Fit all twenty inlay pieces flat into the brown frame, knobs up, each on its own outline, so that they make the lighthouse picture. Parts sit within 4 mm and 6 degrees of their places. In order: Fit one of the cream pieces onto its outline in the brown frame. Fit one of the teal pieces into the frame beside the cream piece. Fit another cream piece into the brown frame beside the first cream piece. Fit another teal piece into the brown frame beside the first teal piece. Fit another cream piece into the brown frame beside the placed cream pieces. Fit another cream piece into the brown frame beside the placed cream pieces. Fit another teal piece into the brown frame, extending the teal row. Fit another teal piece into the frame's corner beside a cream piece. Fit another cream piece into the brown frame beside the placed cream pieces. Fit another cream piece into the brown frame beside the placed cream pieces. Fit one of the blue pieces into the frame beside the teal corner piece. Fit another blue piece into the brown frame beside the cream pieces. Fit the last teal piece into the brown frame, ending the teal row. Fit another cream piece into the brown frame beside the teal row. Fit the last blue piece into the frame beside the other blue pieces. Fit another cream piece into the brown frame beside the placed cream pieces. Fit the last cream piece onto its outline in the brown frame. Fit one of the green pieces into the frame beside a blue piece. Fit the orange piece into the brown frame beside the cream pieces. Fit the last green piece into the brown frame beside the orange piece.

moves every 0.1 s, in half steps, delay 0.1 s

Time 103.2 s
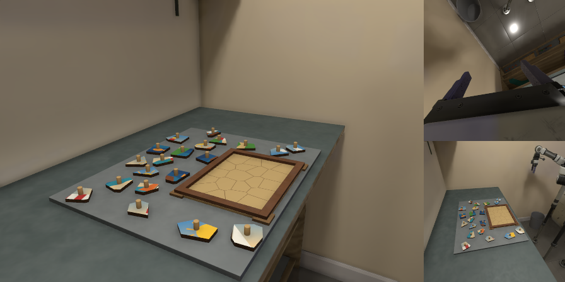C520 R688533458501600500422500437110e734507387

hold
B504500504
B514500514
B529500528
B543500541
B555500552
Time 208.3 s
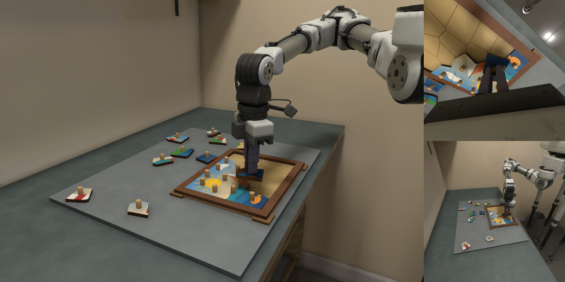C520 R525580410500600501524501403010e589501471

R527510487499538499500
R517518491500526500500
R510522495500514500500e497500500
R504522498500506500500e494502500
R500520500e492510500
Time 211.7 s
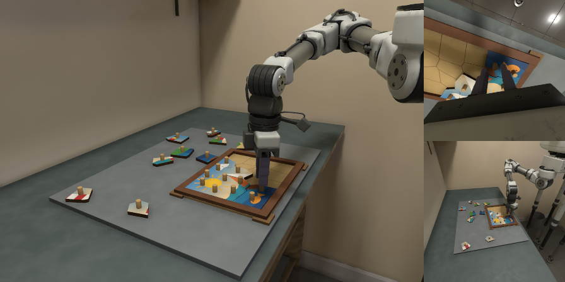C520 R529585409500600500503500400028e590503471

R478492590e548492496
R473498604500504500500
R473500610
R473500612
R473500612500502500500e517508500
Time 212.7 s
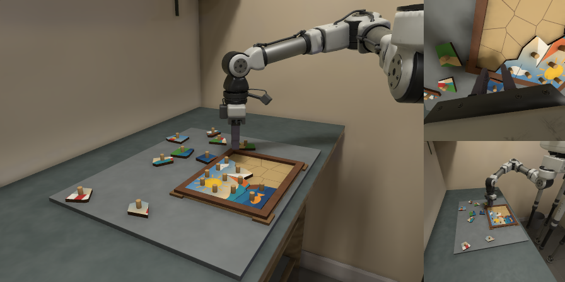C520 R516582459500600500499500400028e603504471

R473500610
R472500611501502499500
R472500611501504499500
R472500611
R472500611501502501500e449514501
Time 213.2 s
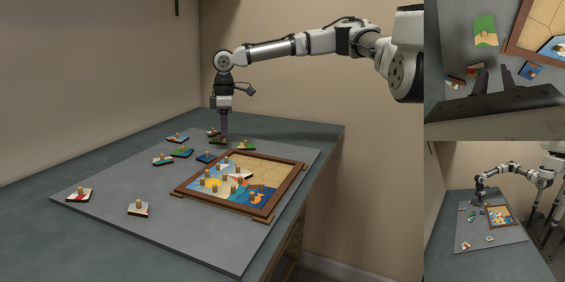C520 R509582486501600500497500400028e597508472

R473500607501502501500
R474500600501504501500
R477504586
R481508567
R486512544503502500500
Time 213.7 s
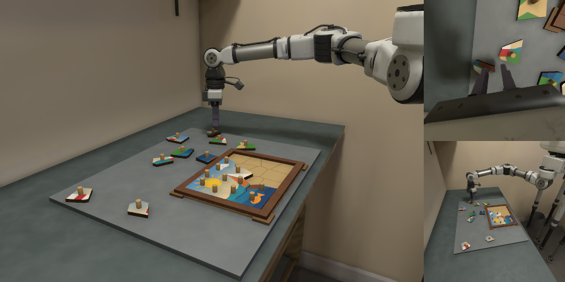C520 R502583512501600500494500400028e583513472

R491512524
R496512510
R499510504
R500506500
hold
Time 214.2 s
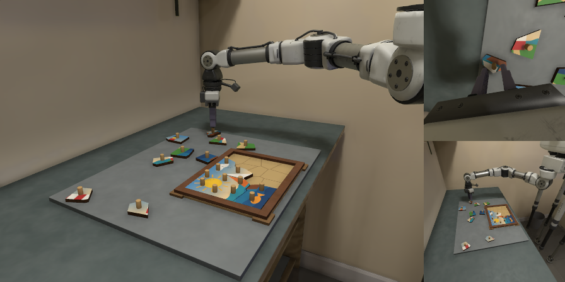C520 R500585519501600501494501400028e577516471

hold
hold
hold
R499510501
R499520501
R500528500e494508500
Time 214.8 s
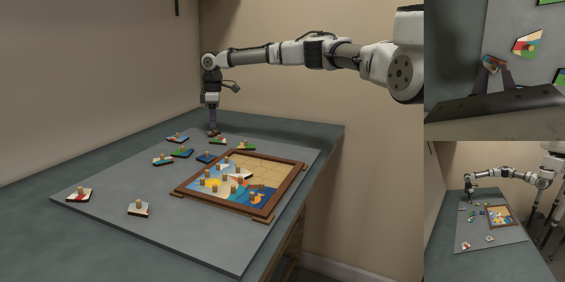C520 R500588519501600501494501400028e577518471

R500526500500500500472
R500518500
R500512500
hold
hold
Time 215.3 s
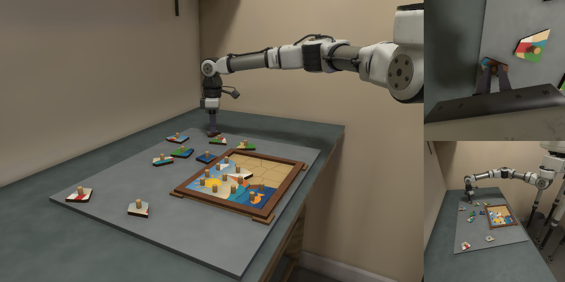C520 R500592519501600501494501400010e576519471

hold
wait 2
R500488500
R500474500
R500458500
R501450496
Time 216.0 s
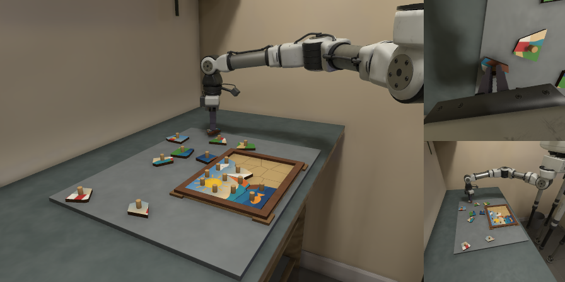C520 R500588519501600501494501400010e577518471

R505452480500498500500
R510464460500496500500e535466503
R519482433499494499500
R524492410499494499500
R527498396497492500500
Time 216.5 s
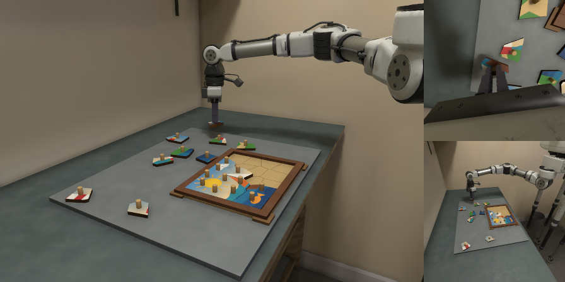C520 R504580506501600501497501400010e587510472

R528500392499492501500e564480500
R530500390499494501500e555478497
R531500389499494499500e548482496
R531502389499494499500e540488496
R530502390499494499500e532484495
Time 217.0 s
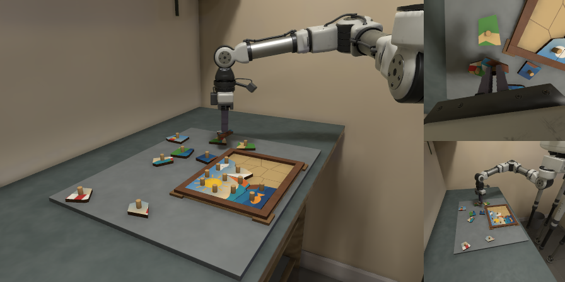C520 R511580482500600501502501400010e599506472

R527500390499494501500e525482494
R528500389497492500500
R528500389499492499500
R528500389499494499500
R527500390500494500500e504488498
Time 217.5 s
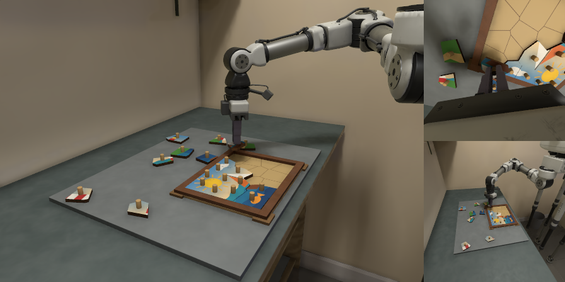C520 R518580454500600501508501400010e605502471

R528500392500494500500e496488499
R528500397500492500500e487488499
R526502406499492499500e483492500
R519506425497494500500e480498501
R513512443497494500500
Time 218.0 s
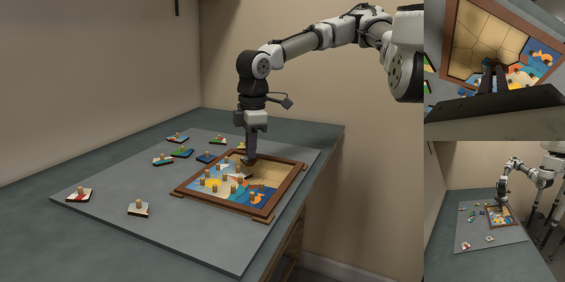C520 R525580429500600501514501401010e604500470

R508516466
R505520483
R503522494
R501522499
R500518500
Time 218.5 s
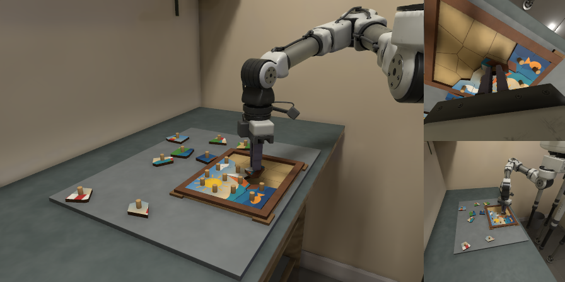C520 R527584423500600500516500401010e601502471

R499512501
hold
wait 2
R500504500
R500508500
R500512500
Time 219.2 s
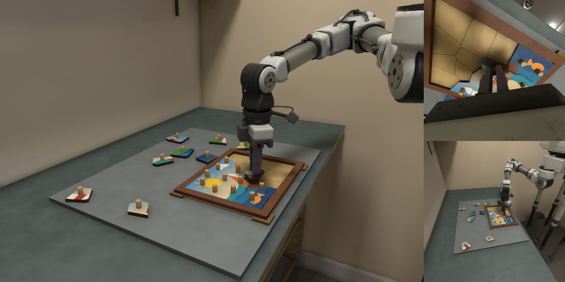C520 R527587423500600500516500401010e600504471

R500512500
R499512499
R497510497
R497508497
hold
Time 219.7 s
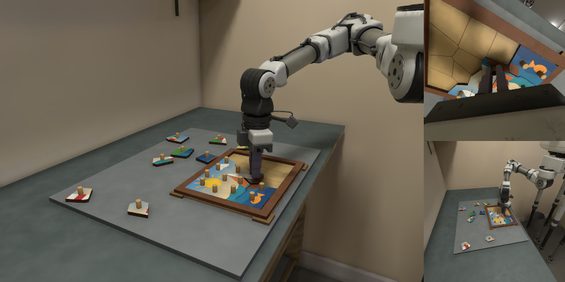C520 R527590423500600500516500401010e599505472

R500502500
hold
hold
R500502500500500500518
hold
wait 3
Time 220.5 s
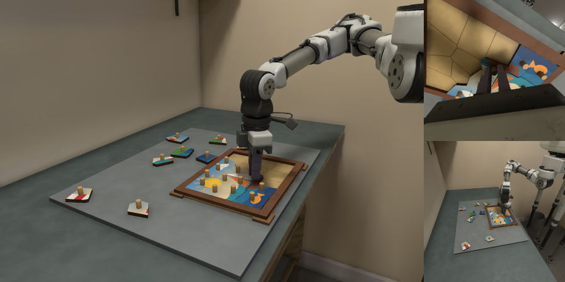C520 R526590422500600500516500401027e598506472

hold
R500496500
R500488500
R499478501
R496468504e504476496
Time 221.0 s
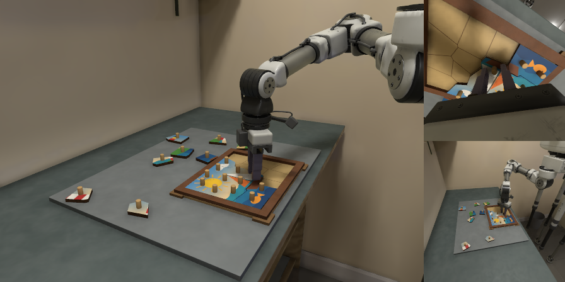C520 R526588423500600500516500401028e599505472

R488466516
R477472536
R462482558500502500500
R448492575500504500500
R440498586e479508502
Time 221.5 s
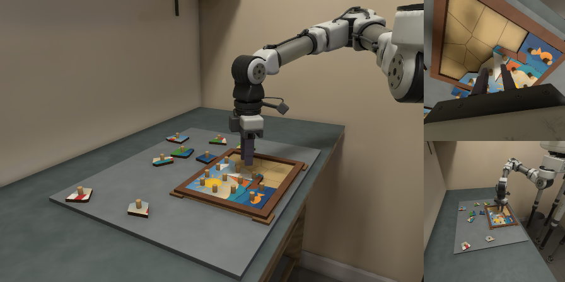C520 R519582433500600500515500401028e599502471

R436500591500502500500e473506502
R437500592501502501500e466508501
R437500592501504501500e465514502
R437500592e458512501
R437500592500504500500
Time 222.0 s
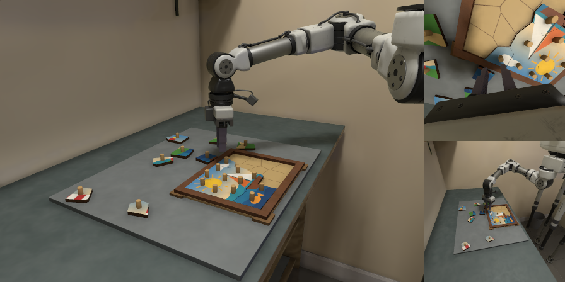C520 R503582456500600500513500401028e591505472

R437500592
R436500594
R436502594503502500500e438514493
R436502591503504500500e432516491
R437500592e427514486
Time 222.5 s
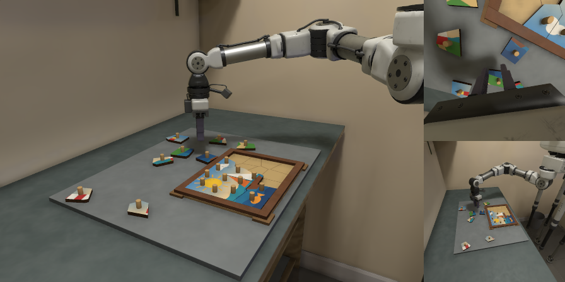C520 R489583476501600500511500401028e580509471

R436500591501504501500
R437500589
R440502584
R450504573501502501500
R460508556501504501500
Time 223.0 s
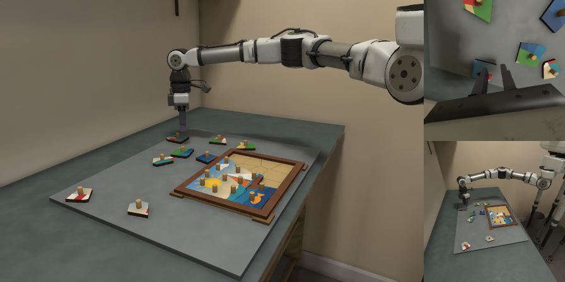C520 R472583500501600500508500400028e555516464

R473512538
R485514522
R493514510
R497510503
R499506501
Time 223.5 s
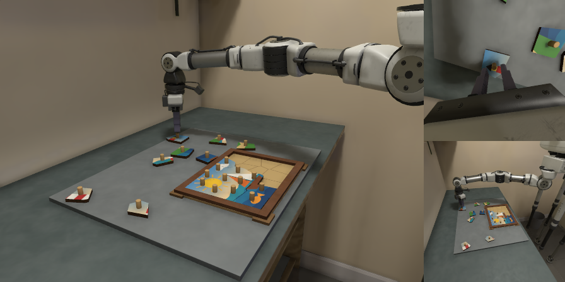C520 R468585505500600500507500400028e546520459

hold
hold
hold
R500510500
R500520500
R500528500
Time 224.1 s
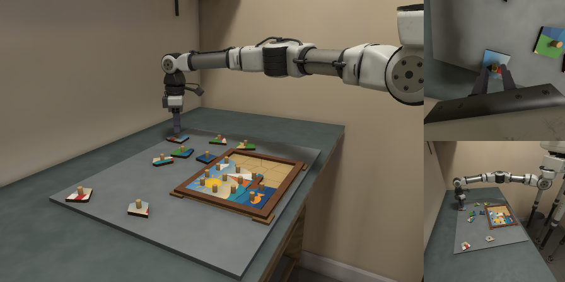C520 R468587505500600501507501400028e546520459

R499528499500500500472
R500520500
R500510500
hold
hold
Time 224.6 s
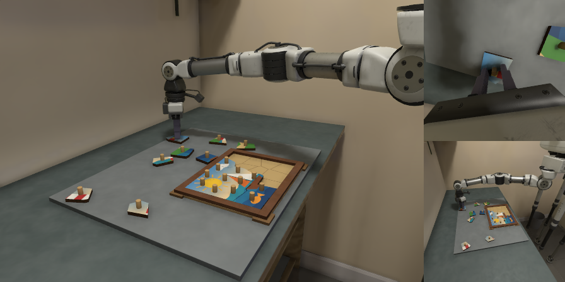C520 R468592505500600500507500400022e546523459

hold
hold
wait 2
R500488500e499486501
R500474500
R501458499
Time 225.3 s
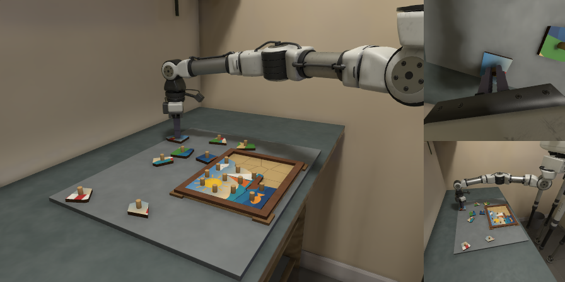C520 R468590505500600501507501400010e546521459

R503450497500496500500
R511454491500484500500
R521466481499472499500
R534480467500464500500
R545492455500460500500
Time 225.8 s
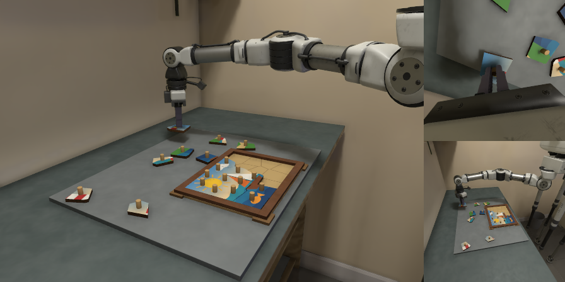C520 R471581503500600501520501402010e551516462

R555498448500458500500e586478534
R557500446499458499500e580480526
R559500446499458499500e577480521
R558502445499458499500
R557502446499458499500
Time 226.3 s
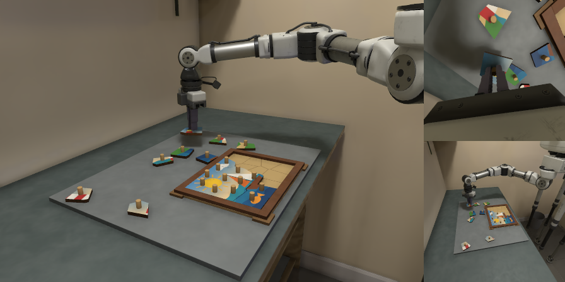C520 R485580490500600501553501415010e571511470

R557500446499456499500
R557500446499456499500e562490507
R557500446499458499500e560486504
R557500446499458499500e558490503
R557500446500458500500e559494501
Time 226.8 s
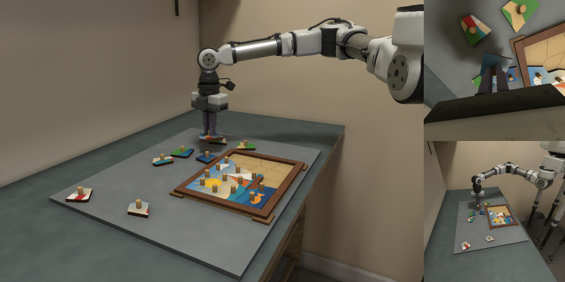C520 R501580475500600501582500443010e590508472

R557500446500458500500e557492498
R557500446499458499500e555492497
R554500449499458499500e551494496
R550502453499458499500e545496496
R540506464499460499500
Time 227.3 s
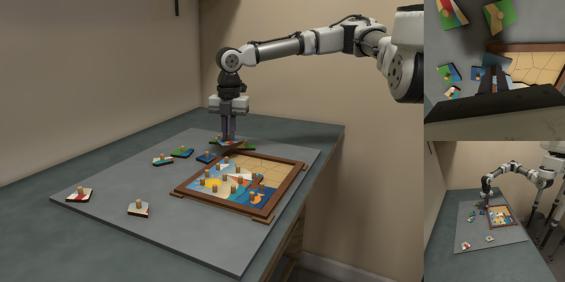C520 R515580462500600501597500477010e604507472

R529510472499464499500
R518518484500474500500
R510522493500484500500
R503522497
R500520500
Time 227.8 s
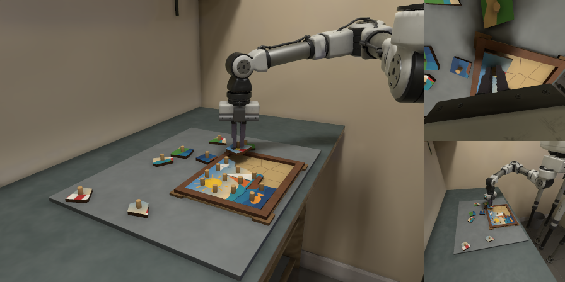C520 R519584458500600500600500497010e607509471

R500516500
R500512500
hold
hold
hold
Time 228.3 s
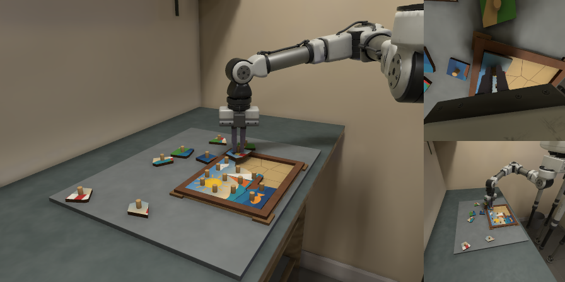C520 R519587458500600500600500497010e607511472

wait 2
R500504500
R501508501
R501512501
R500512503
R497512503e494500500
R496510502
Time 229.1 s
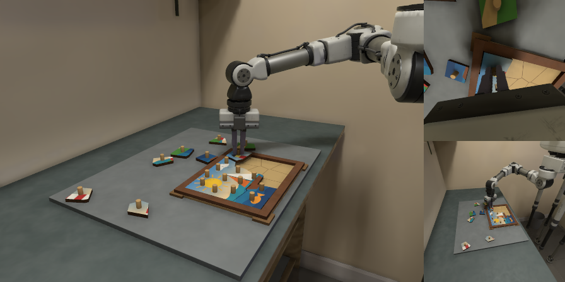C520 R519590459500600500600500497010e607512472

R496506502
R499504501
hold
hold
R500502500500500500518
hold
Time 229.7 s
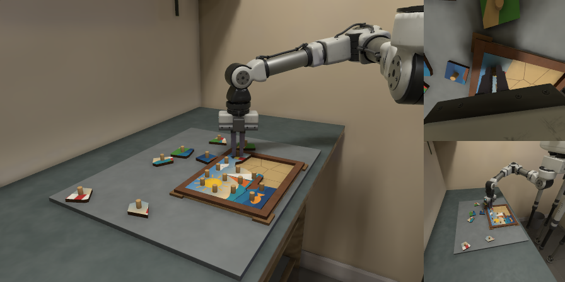C520 R519590459500600500600500497010e606512472

hold
hold
hold
hold
R500498500
R500492500
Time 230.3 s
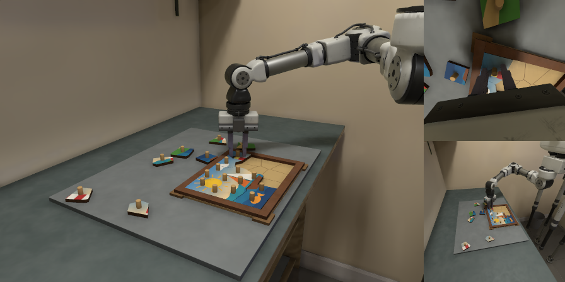C520 R519591459500600500600500497028e606512472

R500482500
R497472497
R493466493
R480468478
R464474460e460486504
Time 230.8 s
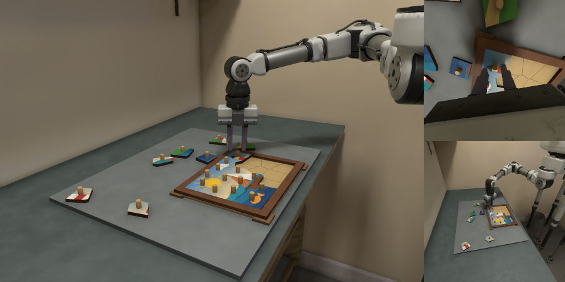C520 R518585458500600500600500497028e606510472

R445486439e432488505
R433496428e417494504
R427502420e408506501
R426500419e401504494
R424500417e402504490
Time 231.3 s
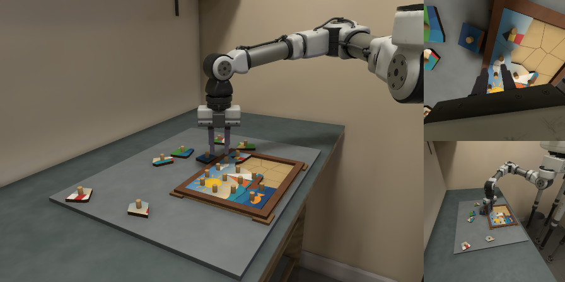C520 R503582441500600500600500497028e590508472

R424500417e402504484
R426500419e400506477
R426500419e399506470
R426500419e403508466
R424500417e407508461
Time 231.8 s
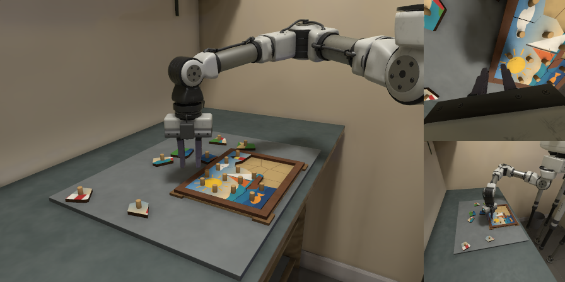C520 R483582419501600500600499497028e559510465

R426500419e410508456
R426500419e412504450
R430500423
R434502430
R448506445
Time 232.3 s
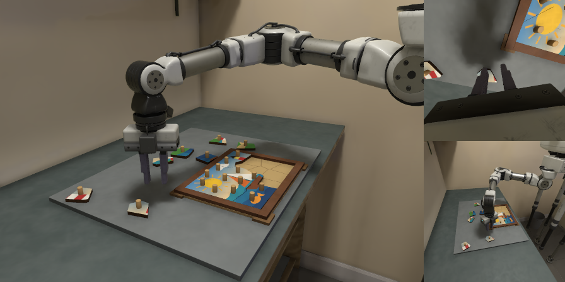C520 R465583399501600500600499497028e537512452

R462510459
R478512477
R490512488
R496510496e496500496
R499508499e497498497
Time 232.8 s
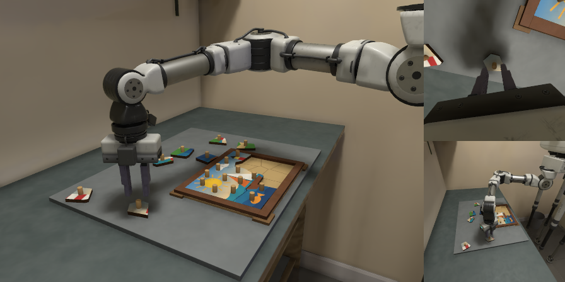C520 R459585393500600500600500497028e531514447

hold
hold
R500500500
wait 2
R500510500
R501520501
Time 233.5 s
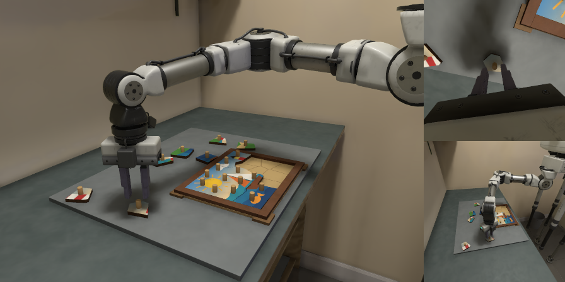C520 R459586393500600500600500497028e531514447

R501528501
R501526501499500501472
R500520500
hold
R500504500
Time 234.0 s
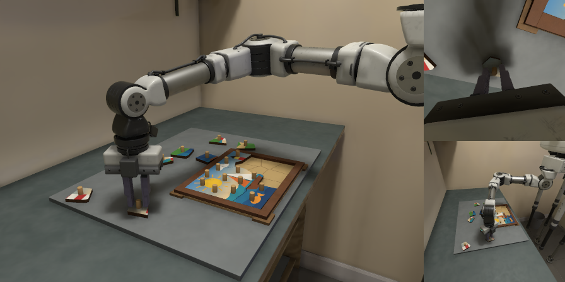C520 R459592393500600500600500497015e531518448

hold
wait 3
R500488500
R500474500
R500458500501498501500e504470501
R504450504500496500500
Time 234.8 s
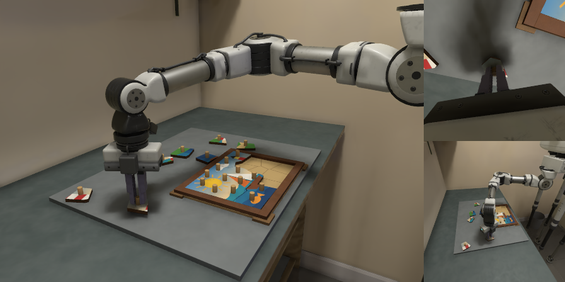C520 R460587393499600500600501497010e532515448

R517452514500488500500
R533462526500478500500
R556480545501470499500e556482545
R575492560501466499500e572488555
R590500571500466500500e591494561
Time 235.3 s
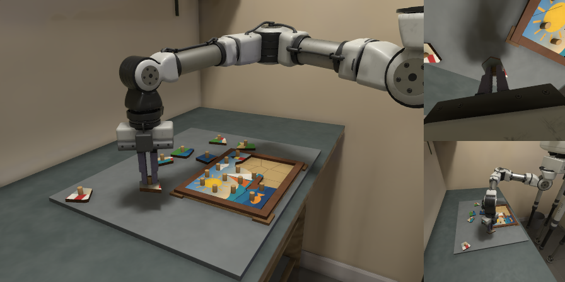C520 R468579400499600500599501513010e538511453

R593502574500466500500e603494559
R593502577500466497500e609492554
R594500575500466497500e607496544
R594500575501466499500e614500539
R594500575500466500500e621498532
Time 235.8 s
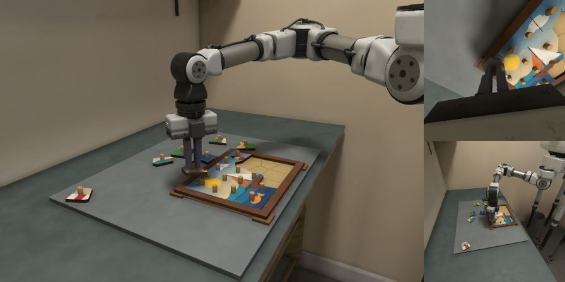C520 R491580418500600500591500542010e563509467

R594500575500466500500e622494522
R593500574499466499500e618492512
R588500570501464499500
R580502564501464499500
R565506551501466499500
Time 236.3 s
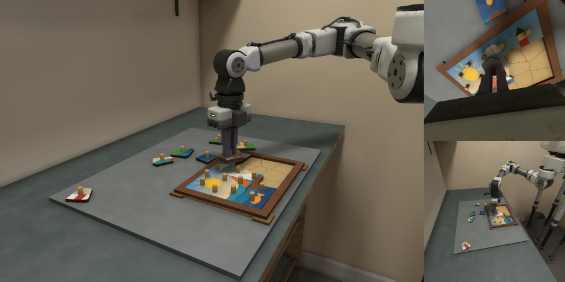C520 R515580438500600500572500569010e599508472

R548510537499470499500
R528516523500478500500
R515522514500488500500
R506522506
R501522501e494504500
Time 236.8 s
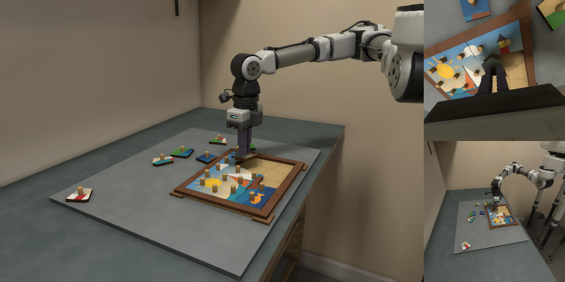C520 R522583444500600500560500580010e608511472

R499516499
R500512500
R500506500
hold
hold
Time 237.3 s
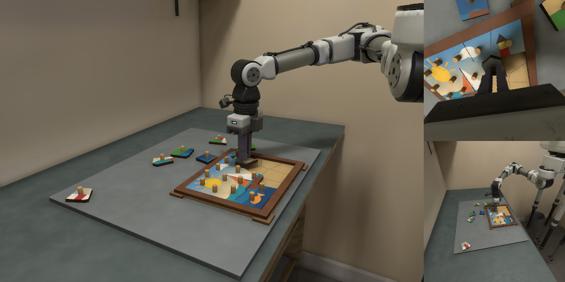C520 R522586444500600500560500580010e607512472

hold
R500504500500498500500
R501508501
R501512501
R500512500
R500512500
R499510501
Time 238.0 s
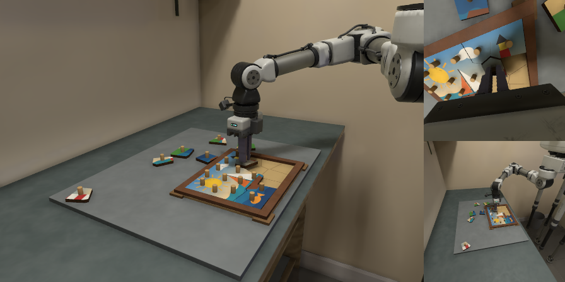C520 R522589444500600500559500581010e607513472

R499508501
hold
R500502500
hold
hold
R500502500500500500518
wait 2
